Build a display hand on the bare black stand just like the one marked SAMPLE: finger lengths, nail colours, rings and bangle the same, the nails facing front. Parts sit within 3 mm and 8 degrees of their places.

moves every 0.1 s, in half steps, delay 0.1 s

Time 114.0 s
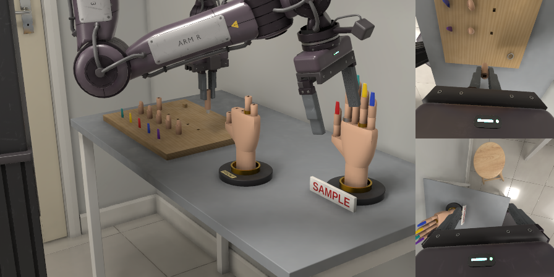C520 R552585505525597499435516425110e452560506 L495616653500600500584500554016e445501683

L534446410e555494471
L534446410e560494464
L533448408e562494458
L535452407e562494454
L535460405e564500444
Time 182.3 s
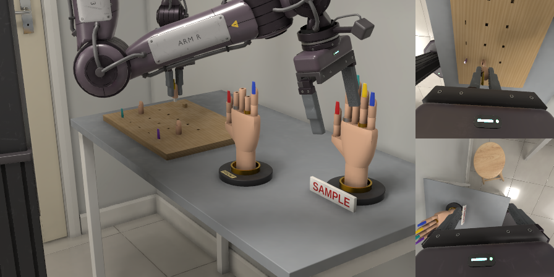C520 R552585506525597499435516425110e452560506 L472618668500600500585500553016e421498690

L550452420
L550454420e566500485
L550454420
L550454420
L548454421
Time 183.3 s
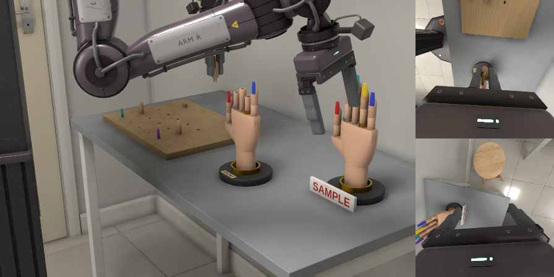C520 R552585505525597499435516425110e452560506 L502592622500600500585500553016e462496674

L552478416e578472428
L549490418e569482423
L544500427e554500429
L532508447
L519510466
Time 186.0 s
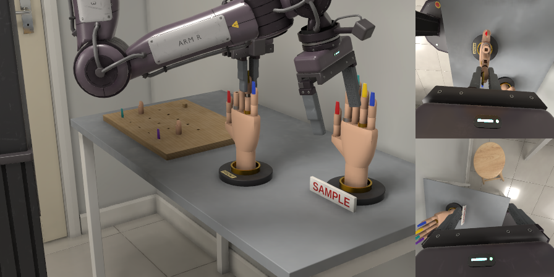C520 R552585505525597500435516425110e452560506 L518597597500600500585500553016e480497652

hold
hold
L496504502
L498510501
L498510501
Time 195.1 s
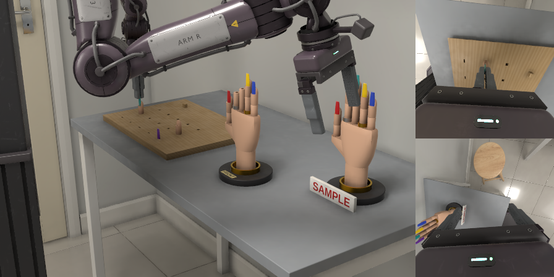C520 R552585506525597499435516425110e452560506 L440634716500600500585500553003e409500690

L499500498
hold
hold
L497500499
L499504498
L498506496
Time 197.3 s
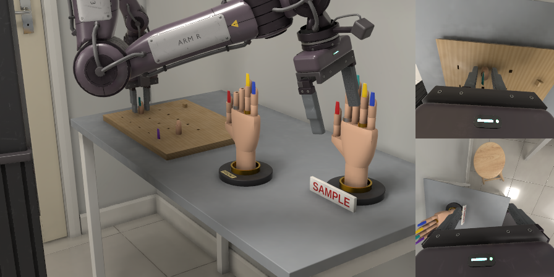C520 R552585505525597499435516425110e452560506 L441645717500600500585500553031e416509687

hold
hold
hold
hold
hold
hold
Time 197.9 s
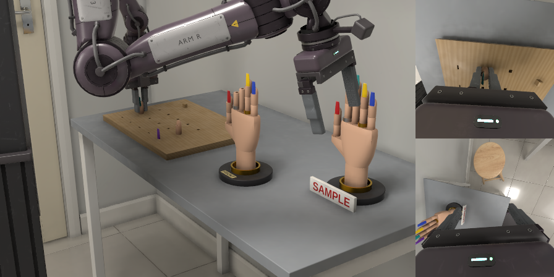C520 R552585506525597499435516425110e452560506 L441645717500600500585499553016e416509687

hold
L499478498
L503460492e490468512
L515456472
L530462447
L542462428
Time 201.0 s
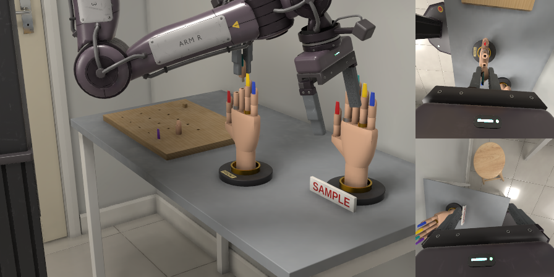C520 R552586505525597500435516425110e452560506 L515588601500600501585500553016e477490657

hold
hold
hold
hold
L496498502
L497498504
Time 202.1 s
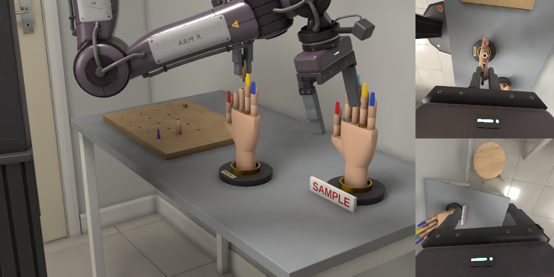C520 R552585505525597500435516425110e452560506 L515588602500600500585499553016e477491658

L498516501
L498512501
L496508500
L496506500
L498506501
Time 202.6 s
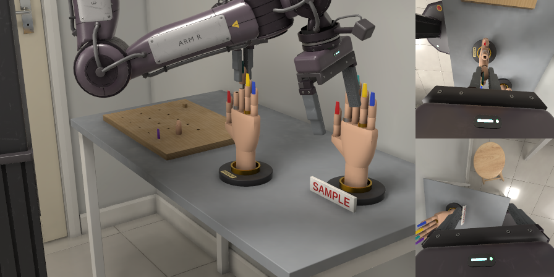C520 R552585505525597500435516425110e452560506 L515592602500600500585500553016e477493657

L498506501
hold
hold
hold
L497504499
L497510499
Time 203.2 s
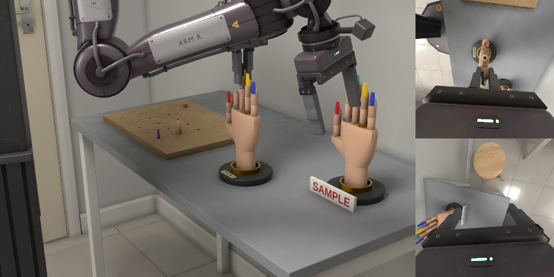C520 R552585505525597500435516425110e452560506 L515593602500600500585499553016e477494657

L498510501
L498504501500500500513
hold
hold
L496502502
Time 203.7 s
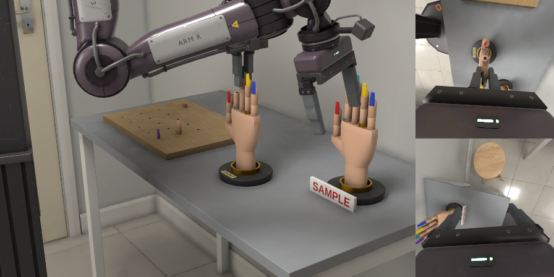C520 R552585505525597500435516425110e452560506 L515595602500600500585500553016e477495656

hold
hold
L497498499
hold
hold
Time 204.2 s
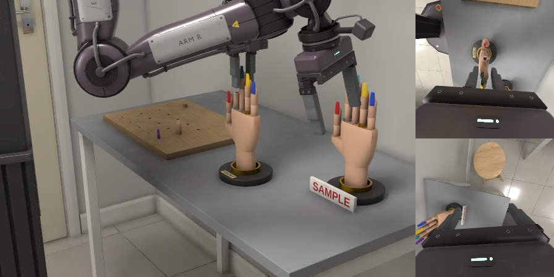C520 R552585505525597500435516425110e452560506 L515595602500600500585500553029e477495656

hold
L498474501
L498446501
L496422502e498456510
Re504500500 L493412504e499428507
L484426512e491420513
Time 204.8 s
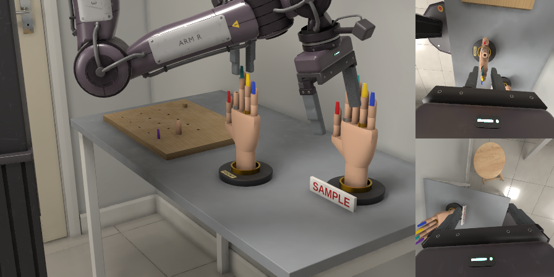C520 R552585505525597500435516425110e452560506 L515583602501600500585499553029e477484659

L469458528500500500489e477446527
L451502546e468486538
L438538560
L435558563
L439564561
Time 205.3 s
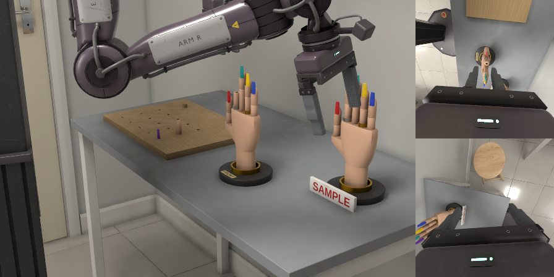C520 R552585505525597500435516425110e452560506 L504581613501600500585499553022e466481670

L441568556
L442570553e457526535
L442570553
L442570553
L442570555500500500500e439548530
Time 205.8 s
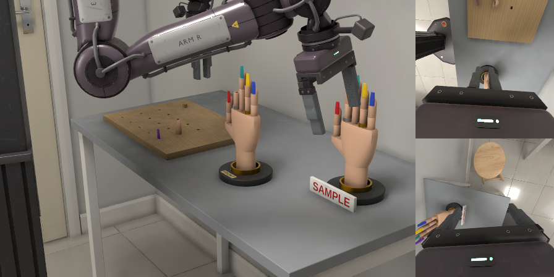C520 R552585505525597500435516425110e452560506 L488600628500600500585500553018e453489681

L442570555e430552530
L441570556e432542525
L442570555500500500500e434538519
L442570553e437536513
L442570553e453526508
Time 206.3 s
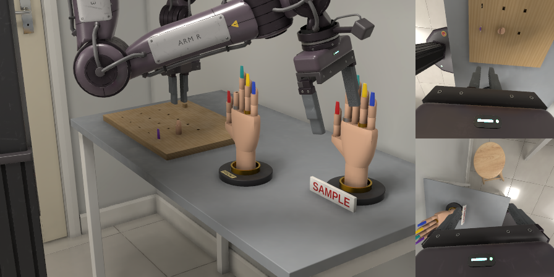C520 R552585506525597500435516425110e452560506 L472620644500600500585500553018e434501687

L447566551e460522504
L451560546e461524502
L461544535
L475528521
L488512508
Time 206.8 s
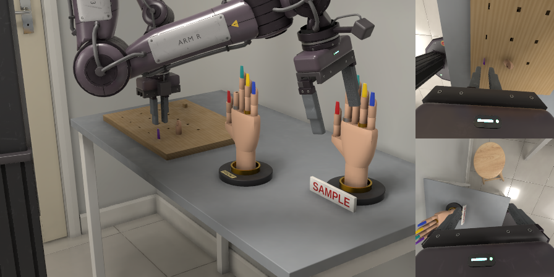C520 R552585506525597499435516425110e452560506 L460636657500600500585500553018e426506687

L496502502
hold
hold
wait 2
L498498496
L500498496
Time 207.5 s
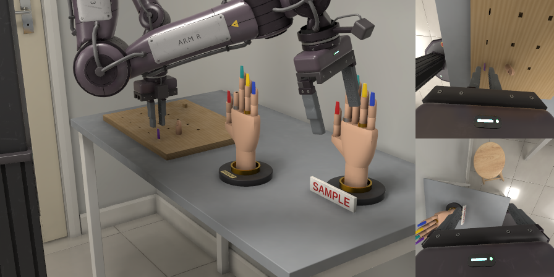C520 R552585506525597499435516425110e452560506 L459637657500600500585500553018e426506687

hold
hold
hold
L497514499
L497526499
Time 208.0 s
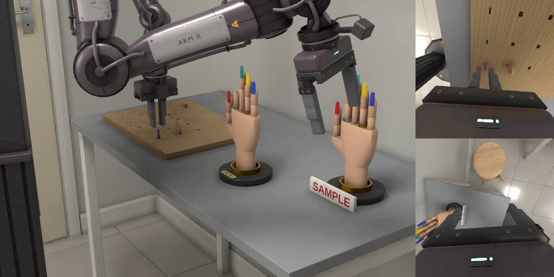C520 R552585505525597499435516425110e452560506 L459638657500600500585500553018e426506687

L498522496
L499512498
L499506498
hold
hold
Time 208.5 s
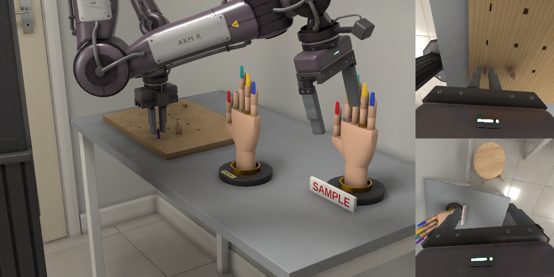C520 R552585505525597499435516425110e452560506 L459643657500600500585500553018e428510686

L497498499500500500482
hold
L499498498
hold
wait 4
L499482498
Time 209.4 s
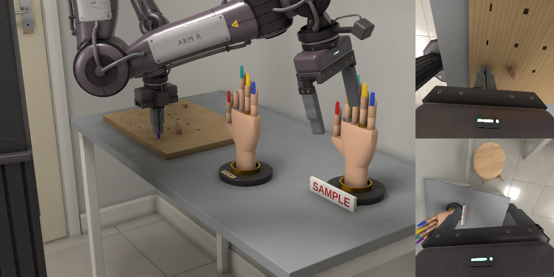C520 R552585505525597499435516425110e452560506 L459642657500600500585500553003e428510686

L503464501
L519450511
L533444522
L545450527
L547466528e519482502
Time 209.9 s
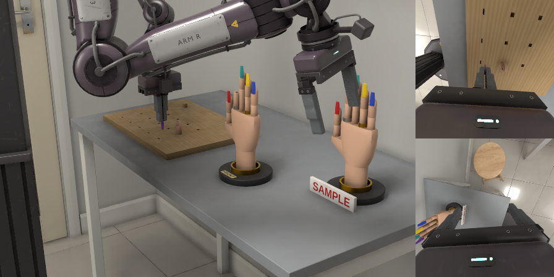C520 R552585505525597499435516425110e452560506 L463632660500600500585500553003e425504688

L540482523
L528496515
L512500505
hold
hold
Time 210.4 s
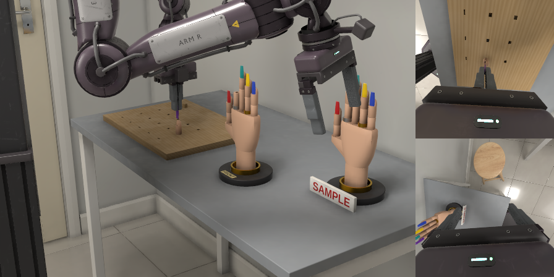C520 R552585506525597499435516425110e452560506 L472628665500600500585500553003e428502688

L499510503
L502522504
L501522502
L500516500
L499510498
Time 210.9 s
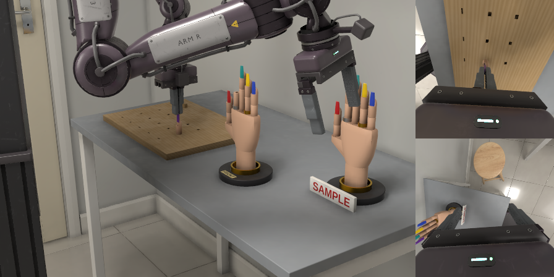C520 R552585506525597499435516425110e452560506 L472632666500600500585500553003e430504687

L498506496
L497506499
L497504499
L497502499
hold
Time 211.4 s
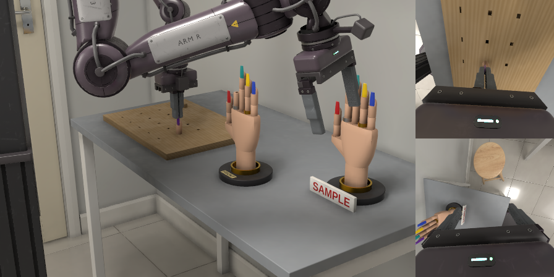C520 R552585505525597499435516425110e452560506 L472634666500600500585500553003e431505687

hold
hold
L499502498
L499506498
L499506498
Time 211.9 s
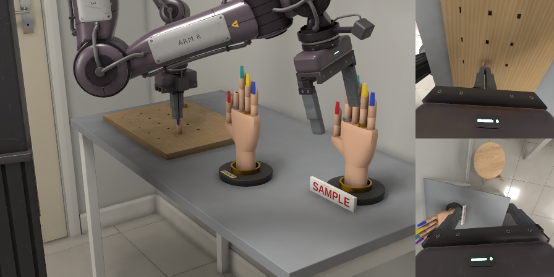C520 R552585505525597499435516425110e452560506 L472635666500600500585500553003e431506686

L499502498500500500528
hold
hold
hold
L499500498
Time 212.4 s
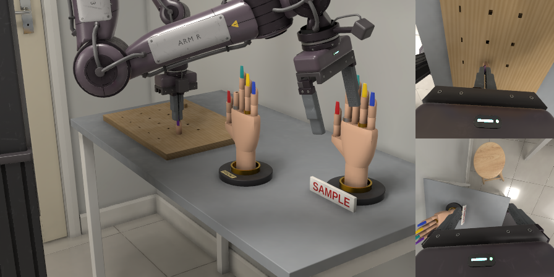C520 R552585505525597499435516425110e452560506 L472636666500600500585500553014e432506686

hold
hold
hold
L502528499
L503554501
L500542500
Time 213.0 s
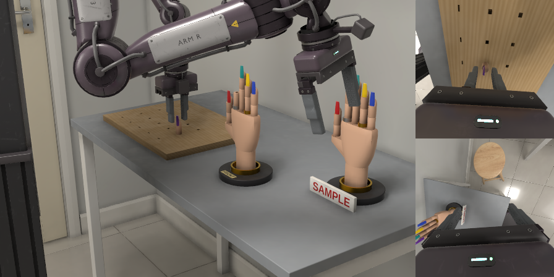C520 R552585505525597499435516425110e452560506 L473641666500600500585500553031e435510684

L500518500
L499504498
hold
L499498498502500499469
L499498498
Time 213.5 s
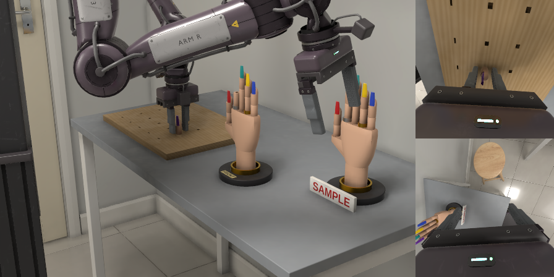C520 R552585505525597499435516425110e452560506 L473645666500600500585500553031e435512683

L499498498500500500500
hold
hold
hold
hold
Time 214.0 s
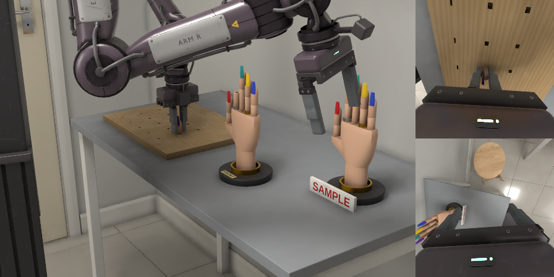C520 R552585506525597499435516425110e452560506 L473645666500600500585500553016e435512683

hold
hold
hold
L501474497
L503448492e492466515
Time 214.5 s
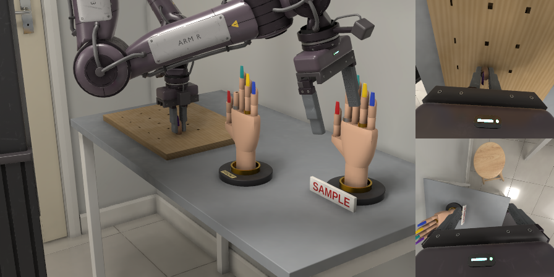C520 R552585505525597499435516425110e452560506 L473644666500600500585500553016e435511684

L514430475
L527422451
L538422437
L543426430
L544430427
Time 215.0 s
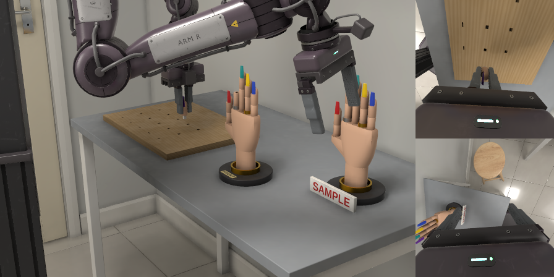C520 R552585506525597499435516425110e452560506 L479627657500600500585499553016e435504686

L544432427e549484487
L544432427
L545430429
L544432427
L546432426
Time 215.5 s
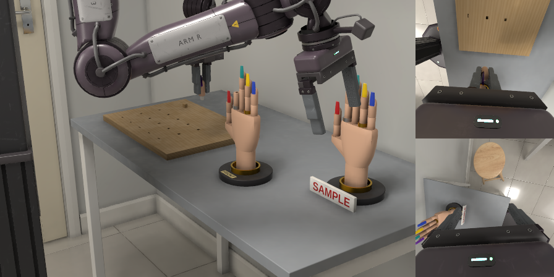C520 R552585505525597499435516425110e452560506 L492607637500600500585500553016e447500682

L548438425
L549448422e570488452
L550464420e571488445
L548478421
L537490439
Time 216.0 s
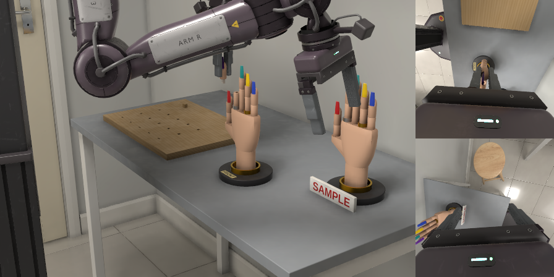C520 R552585505525597499435516425110e452560506 L506593616500600500585500553016e465497671

L523498460
L509500482
L501498497499500498500
hold
hold
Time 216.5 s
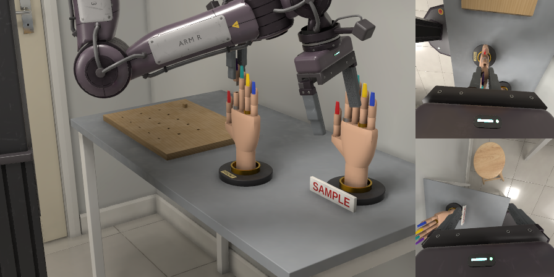C520 R552585505525597500435516425110e452560506 L512591607500600500585500553016e472497663

hold
hold
hold
L496500502
hold
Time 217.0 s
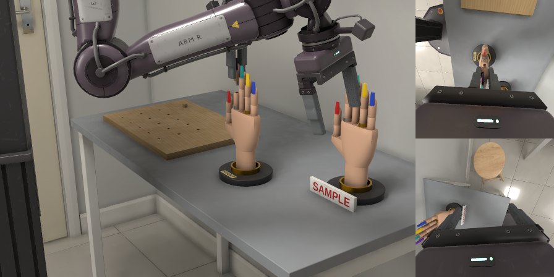C520 R552585505525597500435516425110e452560506 L512591607500600500585500553016e472497663

hold
hold
L497508499
L497516499500502500500
L497514499
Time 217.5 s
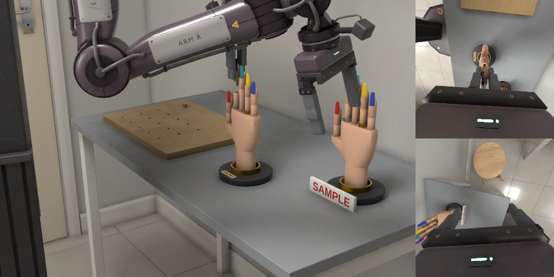C520 R552585505525597500435516425110e452560506 L512592607500600500585500553016e472498663

L497510499
L497510499
L498508501
L498506501
L498504501
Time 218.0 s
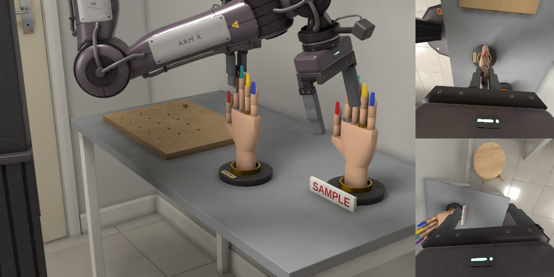C520 R552585505525597500435516425110e452560506 L512596607500600500585500553016e472500662

hold
L497500499
hold
hold
L498504501
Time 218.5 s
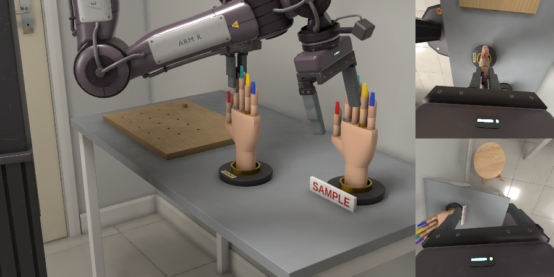C520 R552585505525597500435516425110e452560506 L512597607500600500585500553016e472500662

L498510501
L498508501
L497504499500500500513
hold
hold
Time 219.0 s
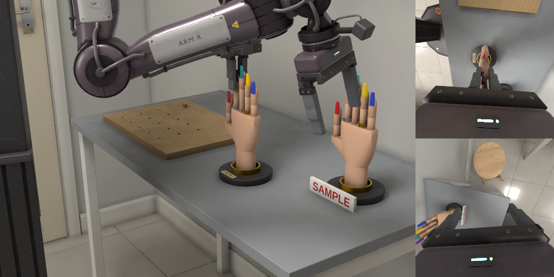C520 R552585505525597500435516425110e452560506 L512599606500600500585500553016e472501661

hold
hold
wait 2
L498500501
hold
hold
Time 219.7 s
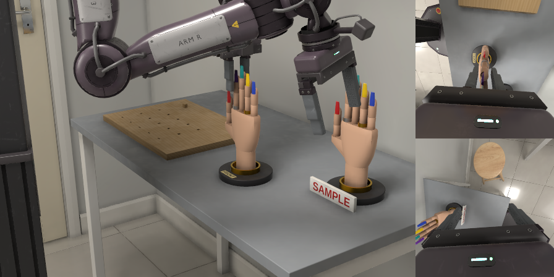C520 R552585505525597500435516425110e452560506 L512599607500600500585500553029e472501661

hold
L496476502
L496454502e500472509
L496438504e503450510
L487434511500500500531e500432513
L470452535e478448533
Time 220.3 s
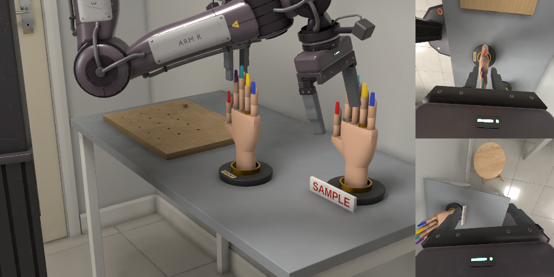C520 R552585505525597500435516425110e452560506 L512590607500600500585500553029e472495663

L450476558
L440500572
L438514577
L435522577
L438524573
